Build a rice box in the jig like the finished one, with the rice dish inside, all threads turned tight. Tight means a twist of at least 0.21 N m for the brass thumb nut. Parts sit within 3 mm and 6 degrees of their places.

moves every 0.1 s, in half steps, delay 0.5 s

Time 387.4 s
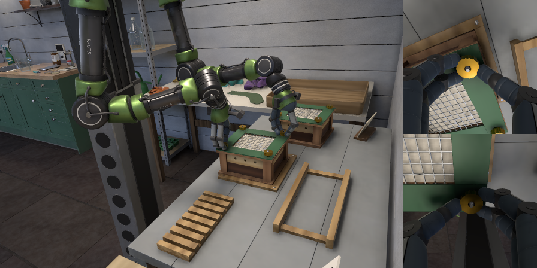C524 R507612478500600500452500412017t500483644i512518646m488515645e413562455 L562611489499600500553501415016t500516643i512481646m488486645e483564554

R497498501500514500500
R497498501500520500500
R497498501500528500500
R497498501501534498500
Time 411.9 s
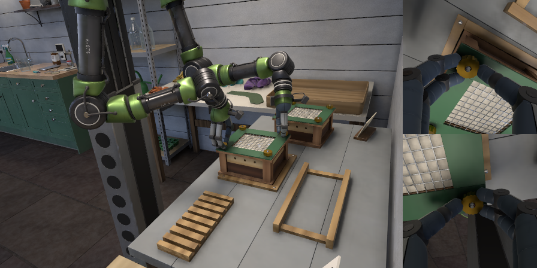C524 R508611477500600500438500422017t500483644i512516645m488518646e411562454 L561611489499600500480500402016t500517643i512481646m488487645e492562550

R498500499500534500500 L508496498498536499500i500529487m500510496
R496500500500530500500 L509496496498536499500
R496500502501524498500 L509496496498536499500
L509496496499536497500i500526489m500512493
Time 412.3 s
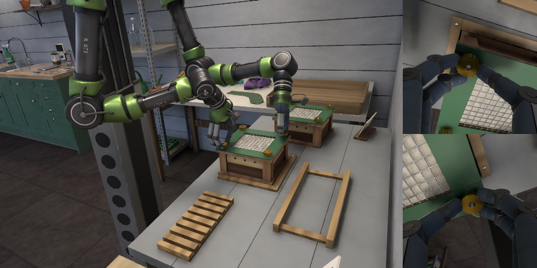C524 R508611477500600499422500437017t500483644i512517646m488517646e409561452 L561612490500600500460500408013t500516643i512480646m488491644e494562549

R496500502502508501500 L510496495499532497500
R495500504502504501500 L511496493498528499500
Ri500481491m500476489 L510496495498522499500i500528489m500503499
L510496495498514499500
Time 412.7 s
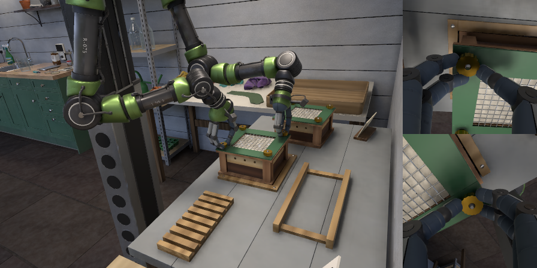C524 R508611477500600499412500452016t500483644i512515645m488518646e408561451 L561612490499600500442500418012t500515643i512479646m488493643e497561547

hold
hold
hold
L500500500500500500500
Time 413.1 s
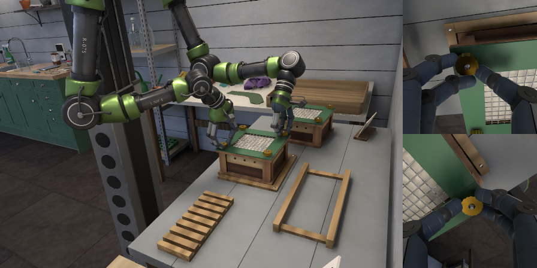C524 R508611477500600499410500456016t500483644i512514645m488518646e408561451 L561612490500600500428500430007t500514643i512478646m488501638e500560546

hold
hold
hold
L499498502
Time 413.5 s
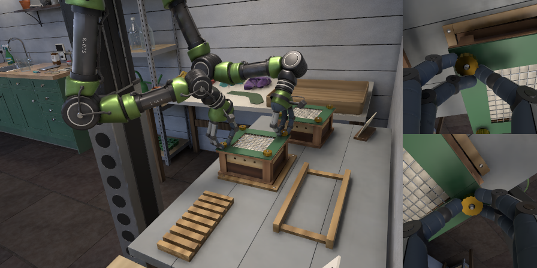C524 R508611477501600499410500456016t500483644i512514645m488518646e408561451 L561612490499600500425500434007t500514643i512478647m488502639e500559545

hold
R498500503
Lt500476487i500531488m500503499
hold
L499498502500500500500
hold
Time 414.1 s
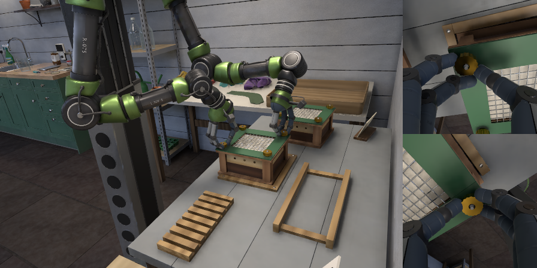C524 R508611477500600500410500456016t500483644i512514645m488518646e408560450 L560611490500600501425500434007t500513642i512477647m488502639e500560546

hold
hold
L506498501498494499500t500485494i500520494
L513498498498486499500t500497499i500504499m500501500
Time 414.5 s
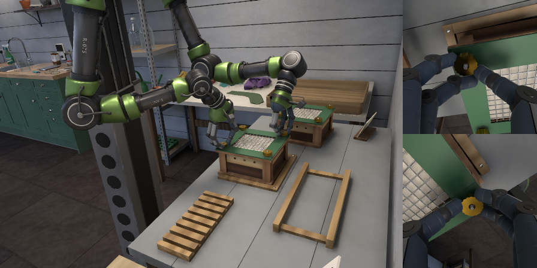C524 R508611477500600500410500456016t500483644i512514645m488519646e408560450 L560611490500600500425500434006t500513642i512477647m488504638e500560546

L514498497498482499500t500501500i500499500m500499500
L511498497498482499500t500501499i500497500m500496501
L511498497498482499500t500502499i500496500m500494501
Rt500526487i500482492m500475488 L511498497498480499500t500505500i500493500m500486504
L511498497498464499500t500510501i500491500m500473507
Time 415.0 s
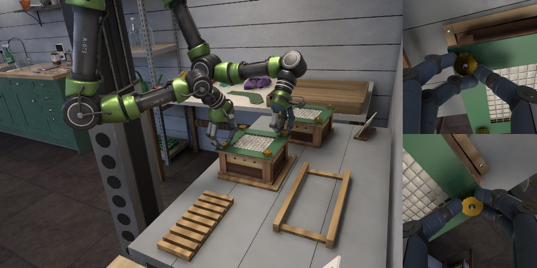C524 R508611477500600500410500456016t500483644i512514645m488519646e408560450 L560611490500600501426500433006t500513643i512477647m488504638e499560546

L511498497498444499500t500511502i500491500m500466509
L513496498499416497500t500507502i500496500m500459510
L516498500499394497500i500503500m500456510
L517500503499380497500i500506500m500453508
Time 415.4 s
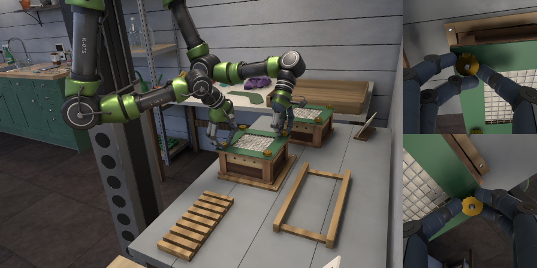C524 R508611477500600500410500456016t500483644i512514645m488518646e408561451 L561612490500600500433500426011t500517643i512476647m488504637e498560547

L515504507499378497500m500453507
L507504504498384499500m500480503
L502498501498394499500m500511501
L497498501498410499500m500521500
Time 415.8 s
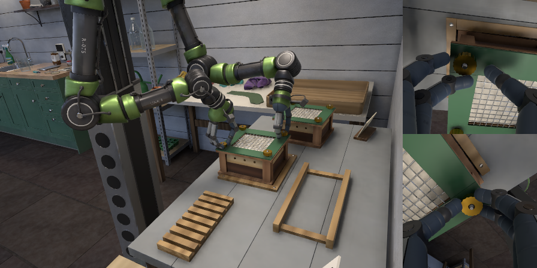C524 R508611477501600500410501456016t500483644i512513645m488518645e408561451 L560611489499600500463500407030t500528645i512468647m488494638e493562550

L498498499497428498500m500521499
L500498500499454497500
L500498500499476497500m500505499
Lm500501500
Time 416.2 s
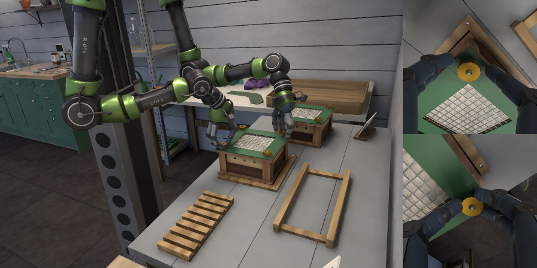C524 R508611477500600500410500456016t500484644i512514645m488519645e408560450 L563612489499600501531501405048t500528645i512473647m488452647e485564553

hold
hold
L497498501500502500500t500496500i500504500m500504500
Lt500488500i500512500m500512500
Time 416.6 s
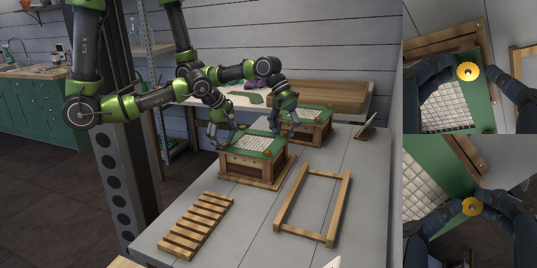C524 R508611477500600500410500456016t500484644i512514645m488519645e408560450 L563611489500600500565500424038t500528645i512473647m488473647e482565554

L496500502
L496500502500502500500t500492498i500506498m500506498
Lt500485493i500513495m500513495
Lt500475486i500521491m500520491
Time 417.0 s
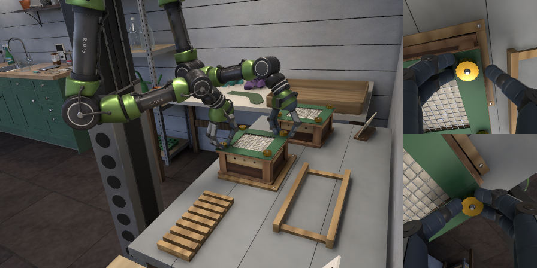C524 R508611477500600500410500456016t500484644i512514645m488519645e408560450 L563611489500600500567500425036t500527645i512474647m488474647e482565554

L497498501500502500500t500473485i500522490m500521491
L497496501500504500500t500472485i500524490m500523490
L497496501500510500500
L497496501498516499500t500473486
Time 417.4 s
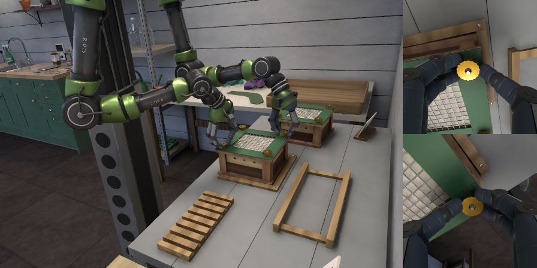C524 R508611477500600500410500456016t500484644i512514645m488519645e408560451 L562611489500600500566500425020t500518645i512481646m488482646e482565554

L497496501498526499500
L497496501498532499500
L497496501500536500500
L499496502500538500500
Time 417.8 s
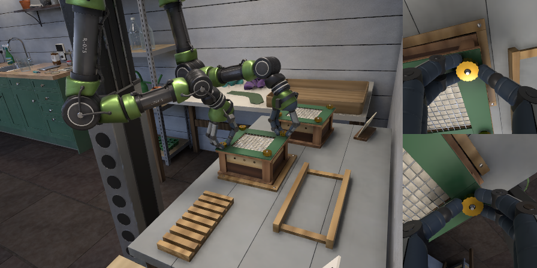C524 R508611477500600500410500456016t500484644i512514645m488519645e408560450 L563612489500600500564500423017t500517644i512482646m488483646e482565554

Rm500474487 L499496502500538500500i500525489m500521491
L501498503498538499500
L501498503498538499500
L502498504498538499500
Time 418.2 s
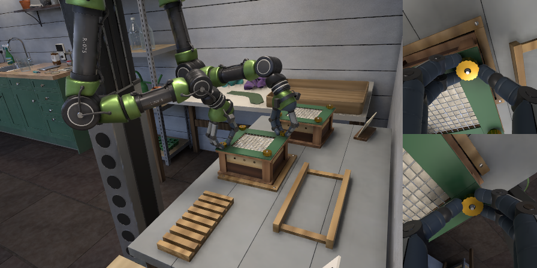C524 R508611477500600500410500456016t500484644i512514645m488519645e408560450 L562612489500600500551500414017t500517644i512482646m488484645e483564554

R499500502500500500500 L499500502500498500500
Li500528488m500517492
hold
hold
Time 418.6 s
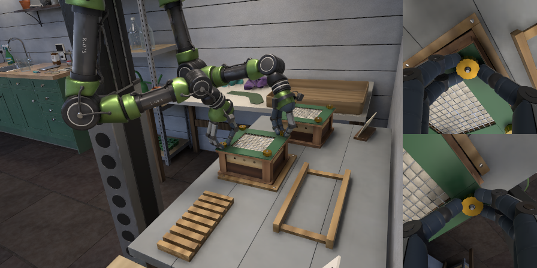C524 R508611477500600500410500456016t500484644i512514645m488519645e408560450 L562612489500600500531500405016t500517644i512481646m488486645e485564553

hold
R499498502500496500500 L500498504
R500498500500492500500 L499498506500498500500
R500498500500488500500 L500498507500496500500
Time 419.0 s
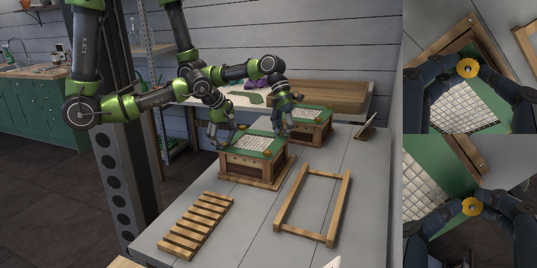C524 R508611477500600500410500456016t500484644i512514645m488519645e408561451 L561612489500600500532500405016t500517644i512481646m488487645e485564553

R501500498500488500500
L499500506
hold
hold
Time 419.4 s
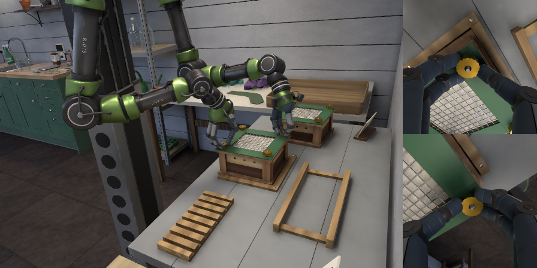C524 R508611477500600500411500454016t500484644i512514645m488519645e408561451 L561612489500600500532500405016t500517644i512481646m488487645e485564553

L498498503500498500500i500528487m500515493
hold
hold
hold
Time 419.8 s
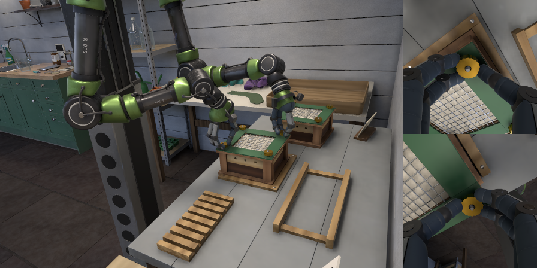C524 R508611477500600500414500450016t500483644i512514645m488519645e408561452 L562612489500600500533500406016t500517644i512481646m488487645e484564554

R497498501t500513495i500491497m500486495 Lt500486494i500515495m500508497
Rt500500499i500499500m500499500 Lt500499500i500501500m500501500
Rt500499500i500501500m500501500 Lt500501500i500499500m500499500
Rt500498500i500503500m500503500 Lt500502500i500497500m500498500
Rt500498500i500504500m500503500 Lt500503500i500497500m500497500
Rt500493500i500510500m500507500 Lt500508500i500493500m500488500
Rt500491501i500512501m500508501 Lt500510501m500486501
Rt500493501i500509501m500504501 Lt500507501
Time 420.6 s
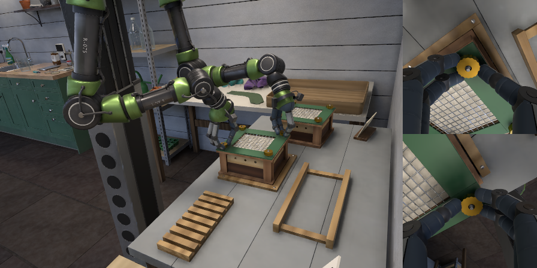C524 R508611476500600500414500449019t500481644i512515645m488520645e408561452 L562611489500600500534500406019t500519644i512479647m488486646e484564554

Rm500502501 Li500498500m500495501
Lm500499500
hold
L499498502
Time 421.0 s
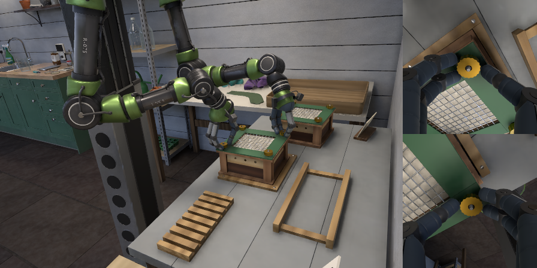C524 R508611476500600500414500449033t500475644i512523646m488526646e408561452 L562611489500600500534500406033t500526644i512474647m488477646e484564554

R497496501
L499496502
R497484501 L497484501
R499464502 L497466501
R499442497 L498440503
R497424489 L498418511500502500500
R497424470500502500500 L499406525500504500500
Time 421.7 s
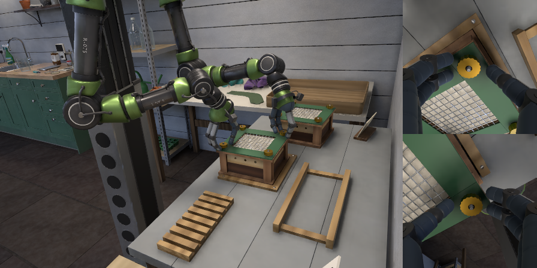C524 R508611476500600500414500449039t500472645i512528646m488528647e408561452 L562611490500600500534500406040t500529645i512472647m488472646e484564554

R493438449500506500500 L500410542500510500500
R491458422500510500500 L502424567500514500500
R489476395498512499500 L505442592500520500500
R489486374498514499500 L506458614500524500500
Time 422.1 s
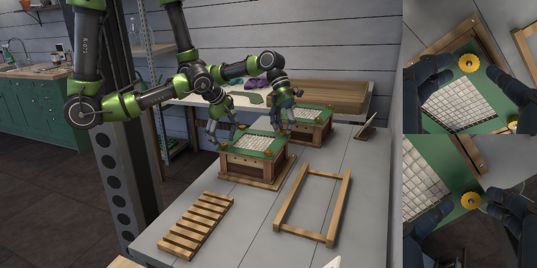C524 R508605476500600500414500449039t500472645i512528646m488528647e409561452 L562605490500600500534500406040t500529645i512472647m488472646e485564553

R489490363498516499500 L508470626500526500500
R490492358499516502500 L509476629500528500500
R489492356499516502500 L506480625502526501500
R490494354497516501500 L505482608502524501500
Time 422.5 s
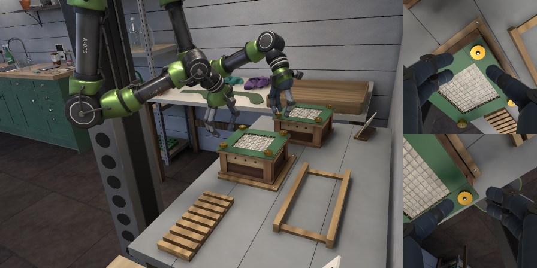C524 R507595466500600500412500453039t500472645i512528646m488528647e408561458 L562591497500600500528500404040t500529645i512472647m488472646e486564555

R488492353497518501500 L504486586502518501500
R487494355497518501500 L503490558500514500500
R486492353498516499500
R488492357500516500500 L497498512
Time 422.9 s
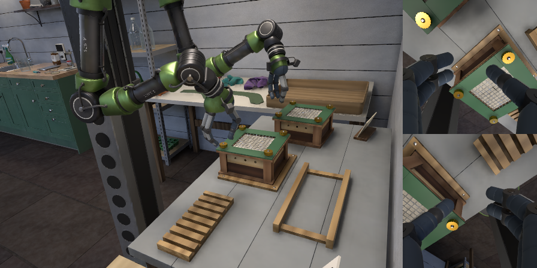C524 R506593444501600500408501461039t500472645i512528646m488528647e414562468 L564585518501600499513499401040t500529645i512472647m488472646e486564559

R489492363499516502500
R491494380499514502500
R491494403497510501500
R493496435497508501500
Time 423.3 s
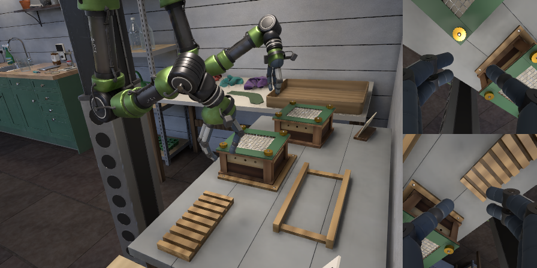C524 R504592419501600500405501470039t500472645i512528646m488528647e428565467 L565583532500600499503499400040t500529645i512472647m488472646e487564561

R495496466 L497498501
hold
hold
hold
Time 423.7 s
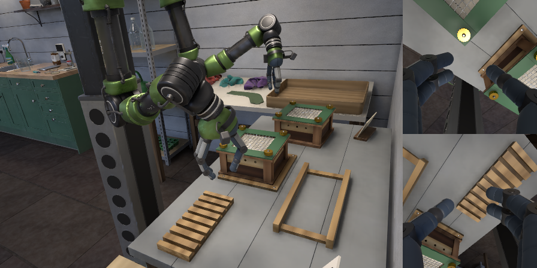C524 R502591396500600501402501479039t500472645i512528646m488528647e438566457 L565583533500600499502499400040t500529645i512472647m488472646e487564561

hold
hold
L499500502
L499500502
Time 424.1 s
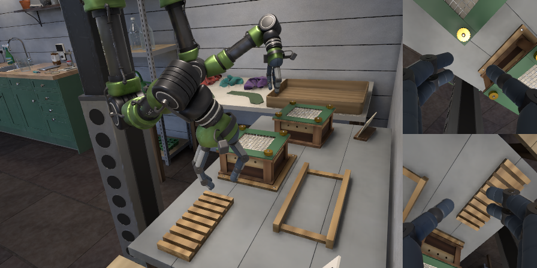C524 R502590390500600500402500481039t500472645i512528646m488528647e440566454 L565583533500600499502499400040t500529645i512472647m488472646e487564561

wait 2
R509500520500488500500t500497500i500503500m500502500 L478502489500490500500t500503500i500498500m500497500
R522502541500476500500 L457506474500478500500
R539502570500460500500m500502500 L426512456500464500500
R552504592500448500500 L404516442500452500500
R560504609501438498500 L385520431500444500500
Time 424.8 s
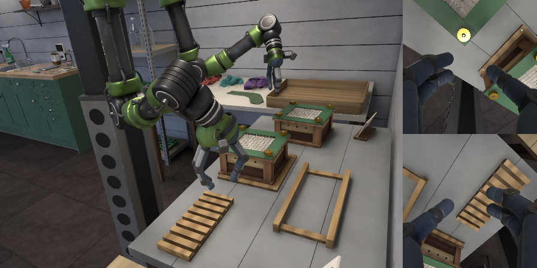C524 R502590390500600499402500481039t500472645i512528646m488528647e440566454 L565583533500600499502499400040t500529645i512472647m488472646e487564561

R567504617501432498500 L380524428500440500500
R569504621501428498500 L387532432498444499500
R573506623502428501500 L402546441498450499500
R574506624502428501500 L425566455498462499500
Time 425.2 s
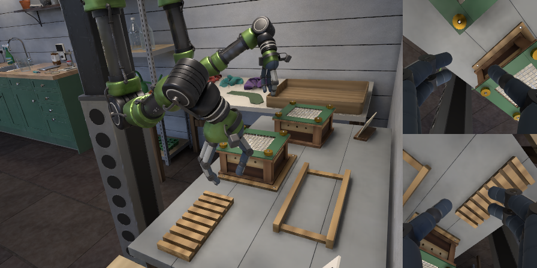C524 R508591400500600499407499463044t500469645i512530646m488530647e439566456 L555585527500600500520500402045t500532645i512470647m488470646e475566562

R574506624502428501500 L447582468498472499500
R573504623501428498500 L468582483
R571506622501428498500 L484572492
R563510613503434499500 L492546498
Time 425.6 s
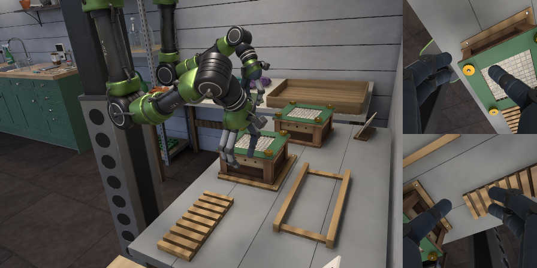C524 R519592419500600499430499429044t500469645i512531646m488530647e441566455 L536590515500600500551500414045t500532645i512470647m488469646e457564571

R557516600503442499500 L496522500
R543532575503456499500
R531548554501468498500
R516558531501482498500 L497500501500498500500
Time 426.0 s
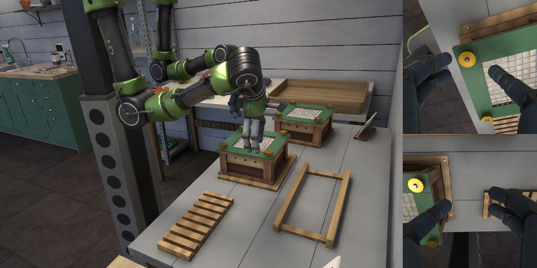C524 R532593440500600499465499406044t500469645i512531646m488530647e449565453 L529604511501600500561500421045t500532645i512470647m488469646e452562578

R507556516
R501538505
R499520502500498500500 L497498501
hold
